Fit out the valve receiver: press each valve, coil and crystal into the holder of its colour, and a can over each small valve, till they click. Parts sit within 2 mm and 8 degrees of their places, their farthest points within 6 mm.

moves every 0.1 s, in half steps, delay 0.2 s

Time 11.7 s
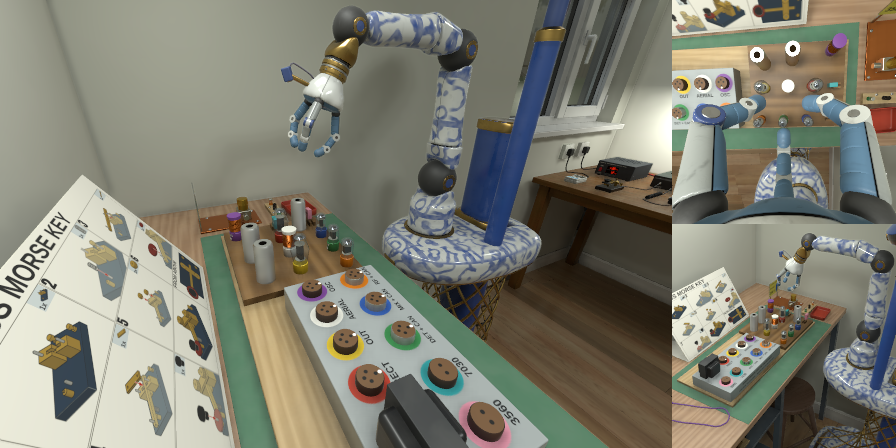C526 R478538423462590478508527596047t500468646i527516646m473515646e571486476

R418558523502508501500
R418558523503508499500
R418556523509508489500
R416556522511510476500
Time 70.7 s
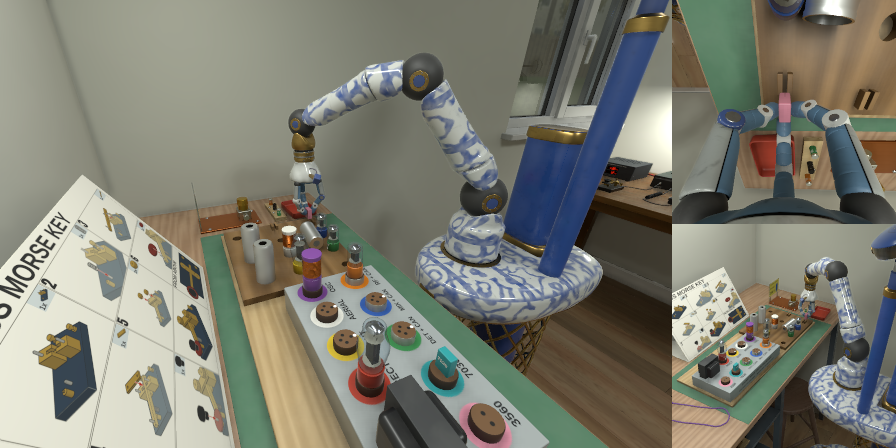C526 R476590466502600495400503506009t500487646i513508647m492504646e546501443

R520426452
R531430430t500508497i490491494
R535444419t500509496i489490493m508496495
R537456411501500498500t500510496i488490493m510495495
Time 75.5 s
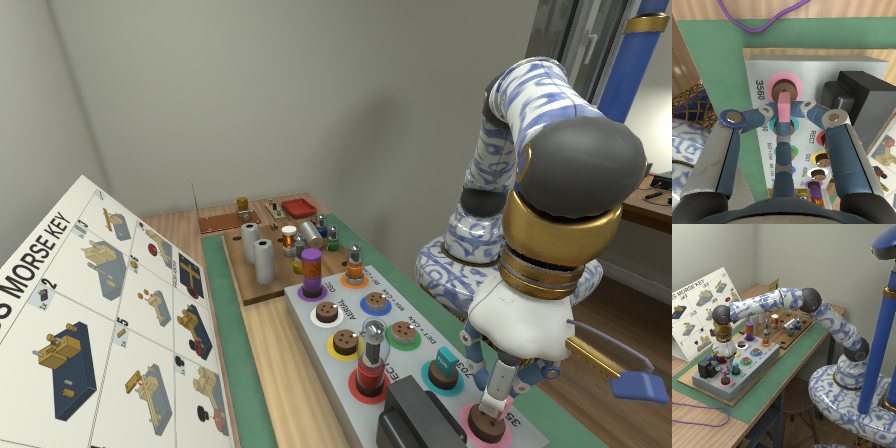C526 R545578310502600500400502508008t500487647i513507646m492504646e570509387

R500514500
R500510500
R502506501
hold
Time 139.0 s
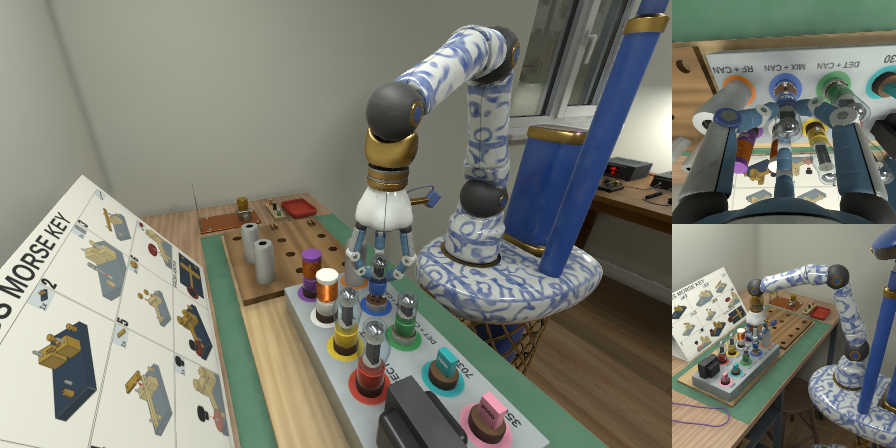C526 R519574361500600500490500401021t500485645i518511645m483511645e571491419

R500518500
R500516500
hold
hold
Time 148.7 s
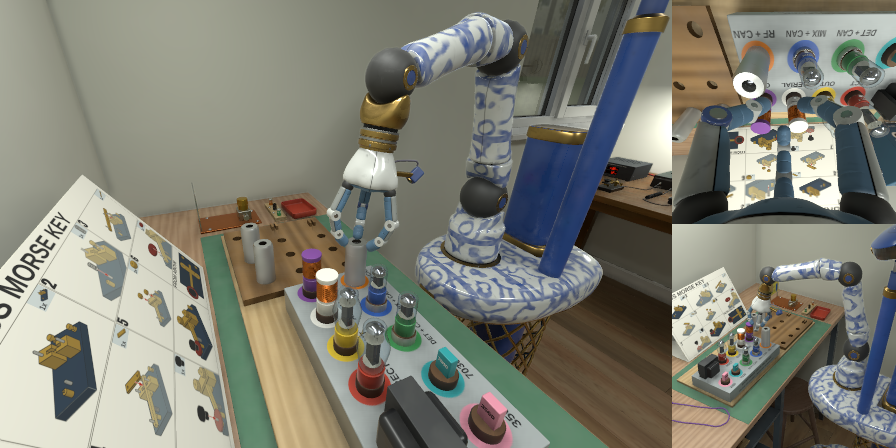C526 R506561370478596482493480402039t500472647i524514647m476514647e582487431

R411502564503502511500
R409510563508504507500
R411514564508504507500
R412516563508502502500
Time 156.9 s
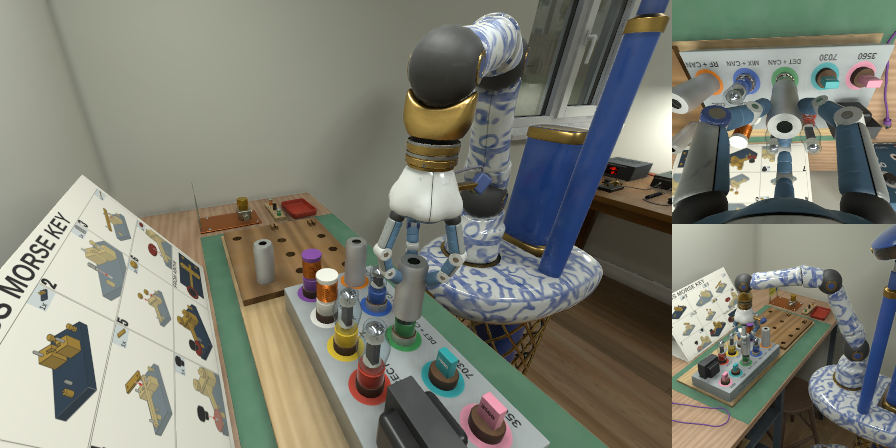C526 R528564342500600500489500401036t500475645i522514646m476515646e571494410

R499532502
R499524502
R500512500
hold
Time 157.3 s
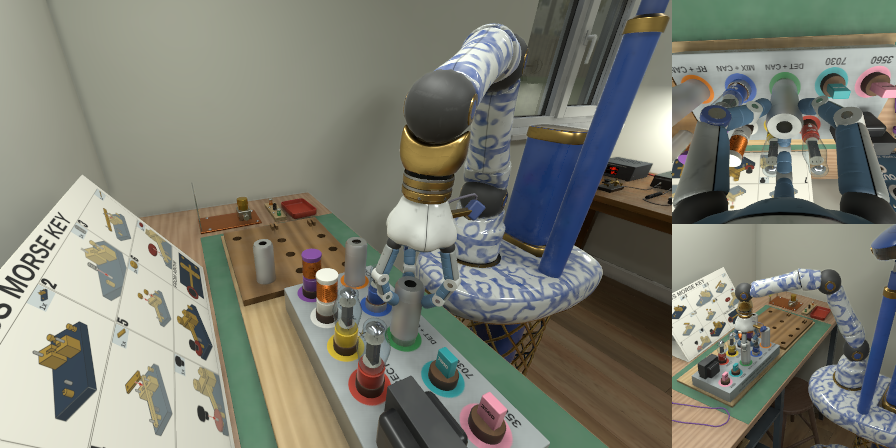C526 R528572342500600500489500401036t500475645i522514646m476514646e570495409

hold
hold
R502512501
R502526501
R502530501
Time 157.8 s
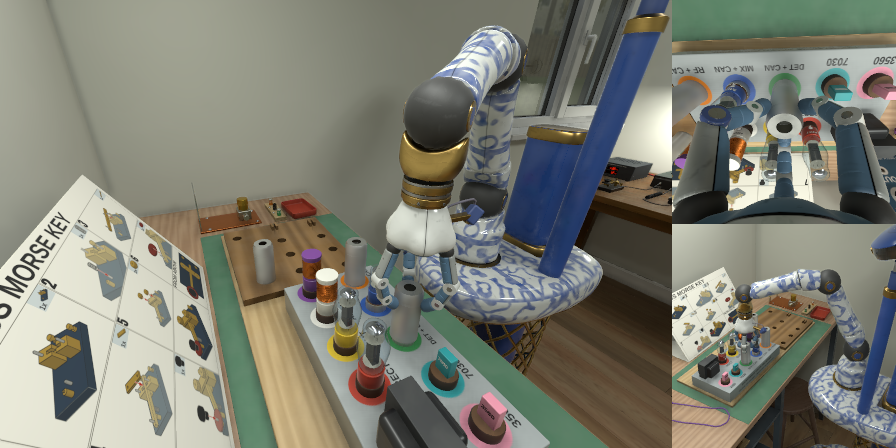C526 R528572342500600500489500401036t500475645i522514646m476514646e570495409

R502532501
R498536499t500537476i458474463m545474462
R499524502e500504491
R498512503i461475465m543470462e504502493
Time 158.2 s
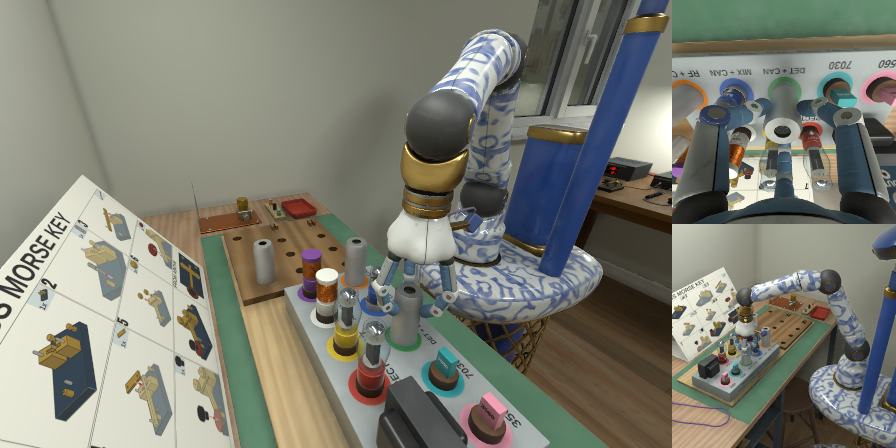C526 R528578342500600500489500401035t500474645i518514644m477516646e570495408

Rm541467462
hold
R499510502501500498500m540466462
R499508502t500530484i467481477m535474474
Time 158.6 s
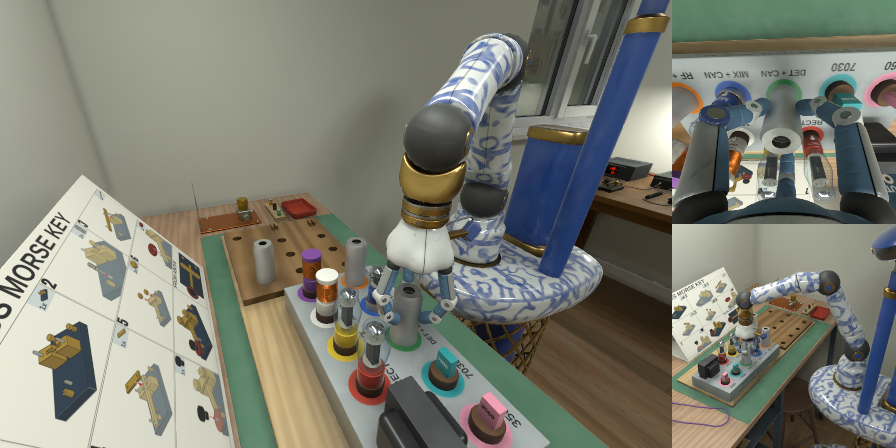C526 R528579342500600500489499401035t500474645i520512644m479519645e571495408

R497504501t500511496i487493495m513489495
R499502502t500499500i500500501m500500501
R499502502t500499500i501500500m499500500
R499500502t500499500m499500500
R497484501t500498500i501500499m499500499
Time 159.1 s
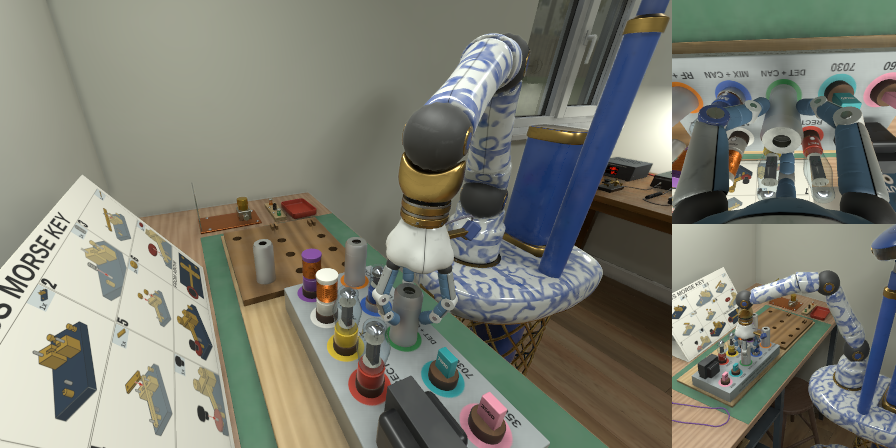C526 R528578342500600500489500401039t500472646i521513646m477520647e570495408

R498468499i500500499
R498456499
R497452498t500501501i501500502m499494501
R498456499t500503501i499499502m500493501
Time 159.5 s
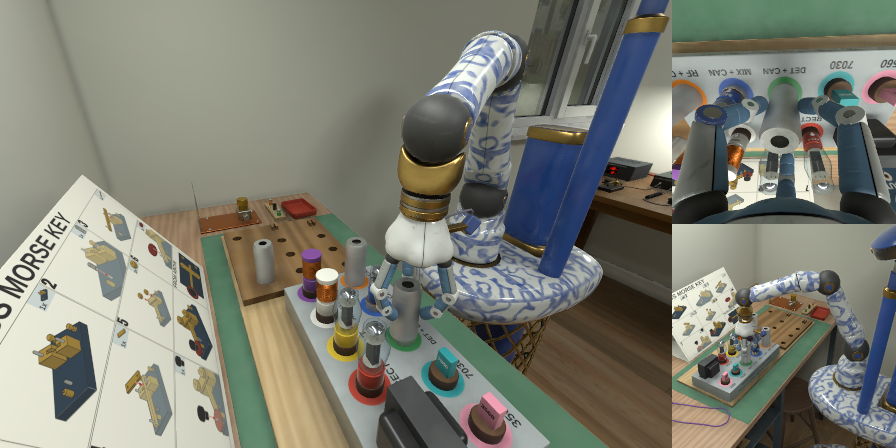C526 R528574342500600500489500401042t500470646i522513645m476520646e571495408

R499464497
R499480497t500505500i496498500m504496500
Rt500505500i496497500m505497500
Rt500505500i496497500
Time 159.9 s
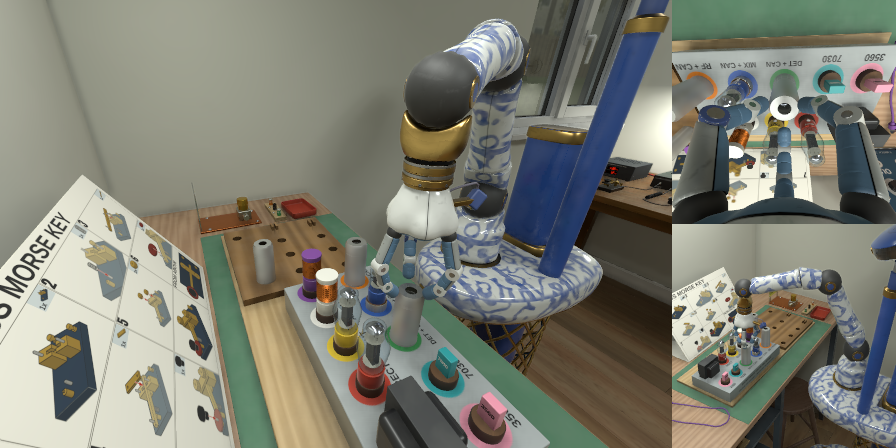C526 R528565342500600500489500401038t500473647i522513647m475514647e571495409

Rt500505500i496497500m505497500
Rt500505500i495498500m505497500
Rt500505500i495498500m505497500
Rt500505500i495497500m505497500
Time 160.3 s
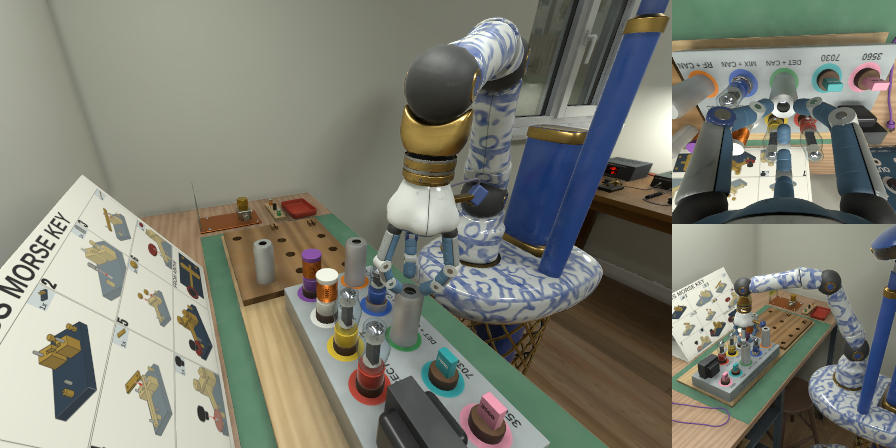C526 R528565342500600500489500401025t500479647i517510647m481511647e571495409

Rt500505500i495497500m505497500
Rt500505500i495497500m505497500
Rt500505500i495497500m505497500
Rt500505500i495497500m505497500
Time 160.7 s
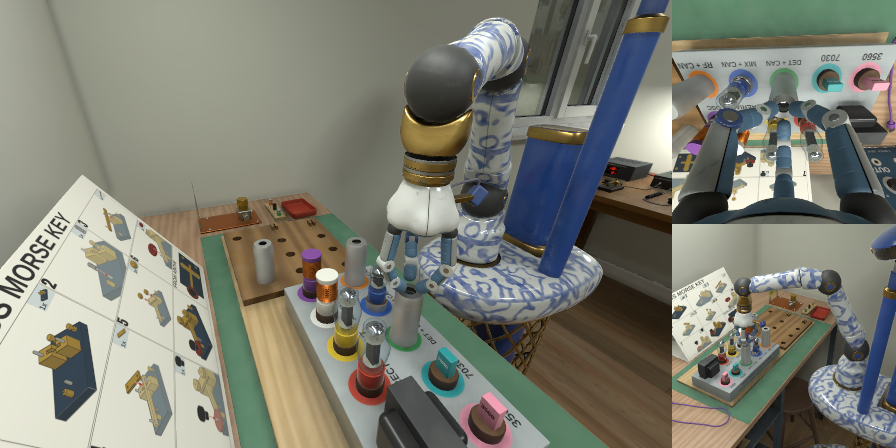C526 R528565342501600500489500401012t500486647i511507647m487507647e571495409

Rt500505500i495497500m505497500
Rt500505500i496497500m506497500
Rt500505498i492495496m508496496
Rt500515491i480488486m520489486
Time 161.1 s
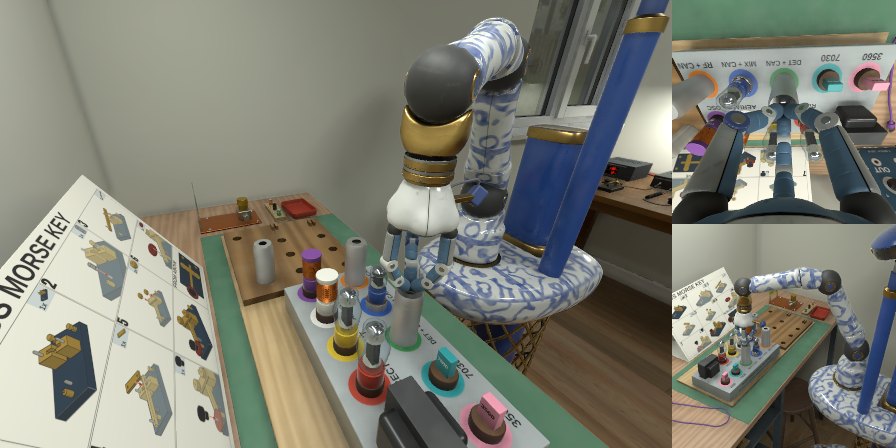C526 R528565342501600500489500401001t500491647i507504648m492504648e571495409

Rt500509496i488493493m511494493
Rt500504498i493496496m505497497
hold
Ri494497497
R501506503
R502512505
R501516503t500504498
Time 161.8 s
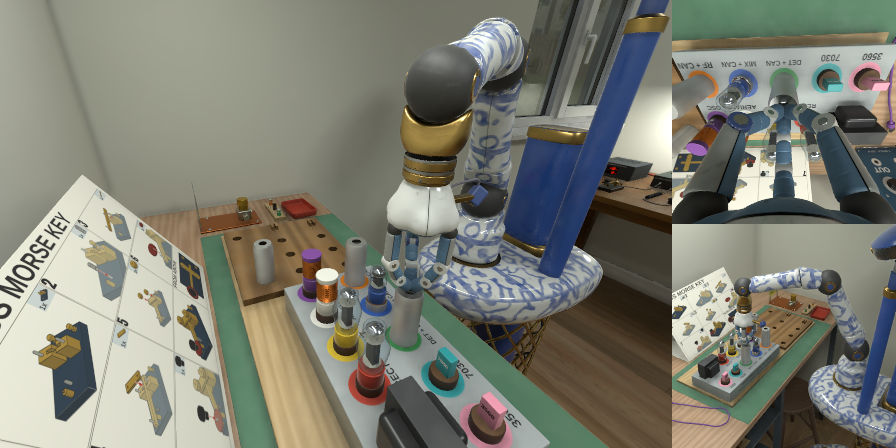C526 R528565342500600500489500401000t500492647i506503648m493503647e571495409

R502516501i494497496
R500524500t500516491i478488484m521488485
R498532499t500529478i464479463m535479465
R499538497t500536469i457474446m542475448
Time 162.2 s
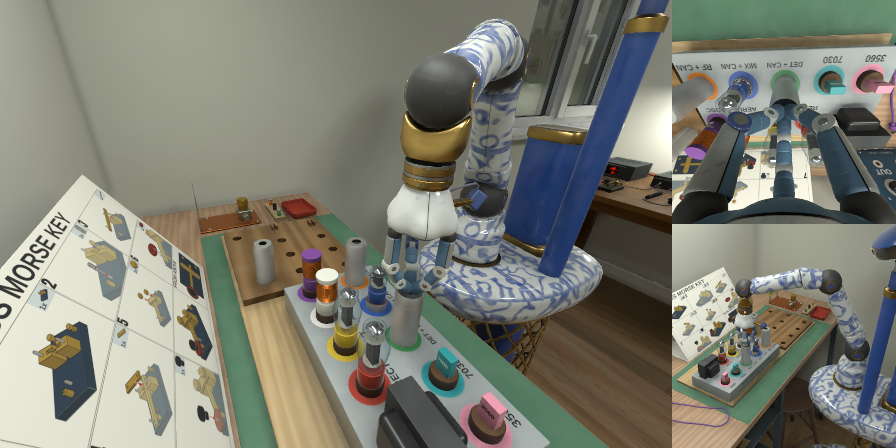C526 R528567342500600500489500401000t500493646i505504647m494504647e571494409

R499540497
R498540495t500534471i458474447m541475449
R498540495m541475450
hold
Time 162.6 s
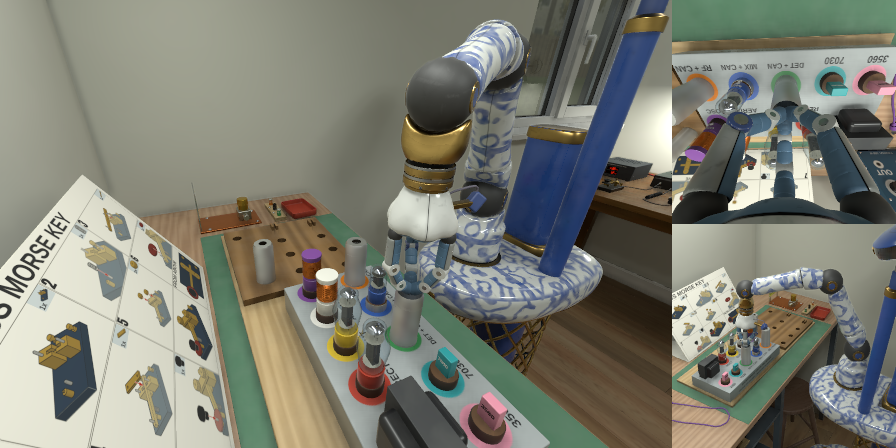C526 R528568343500600499489499401000t500496644i504505646m495504646e571494409

hold
R498518495
R495496497
R481472510497500501500
R463450529492500507500
R447460546480500519500
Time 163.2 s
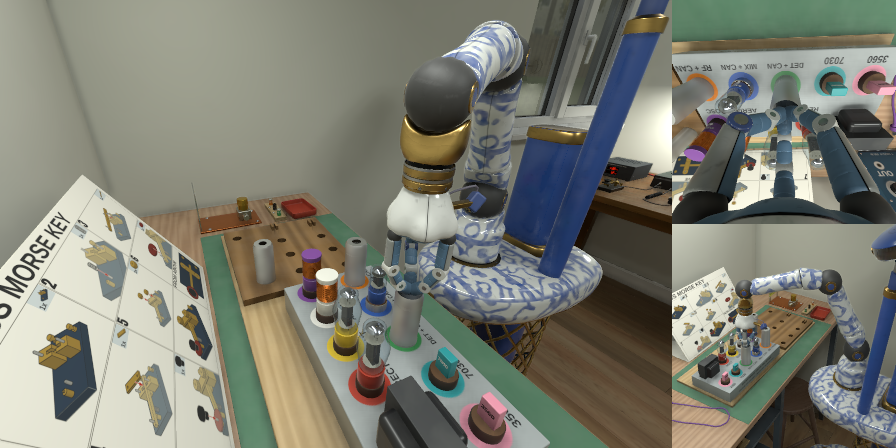C526 R527567342500600500490500401000t500496644i504504646m495504646e571494410

R433482554470500529500t500533473i459474449m541476451
R430496559469500535500t500520484i470480468m530482469
R427500560473500535500t500492498i498497492m502498493
R423504560485500526500t500471503i523512500m477512501
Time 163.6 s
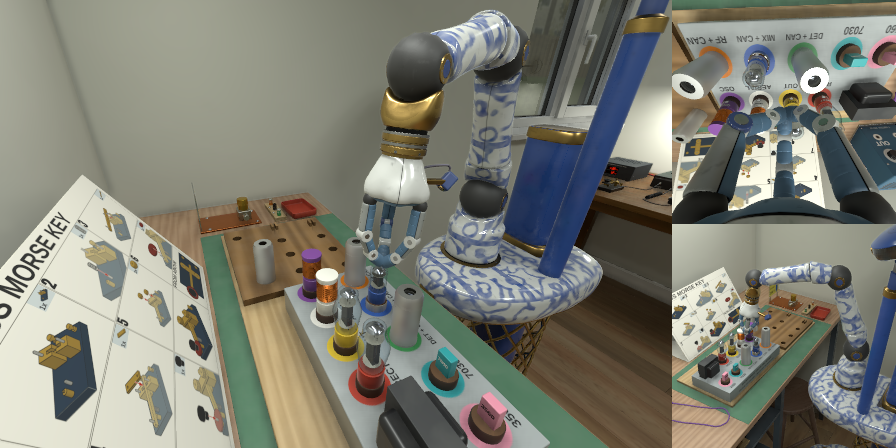C526 R514560352484597483491481402000t500496644i504504647m495504646e578488424

R417506561497502517500t500471503i526515501m475515502
R415510560505502512500
R415512560508502507500
R417514561512502500500i504502500
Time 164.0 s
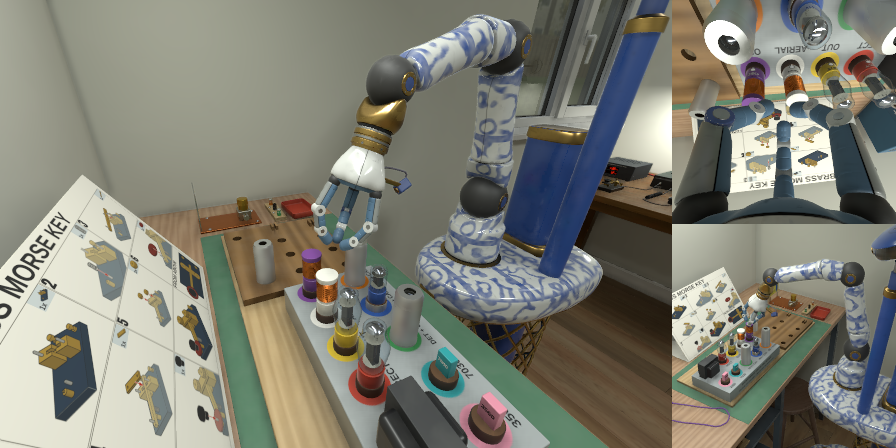C526 R496561365468591475494471404042t500469647i524514646m476514646e578488428

R418518559514502492500
R420520556520502477500
R423522551525502464500
R428528546523502460500
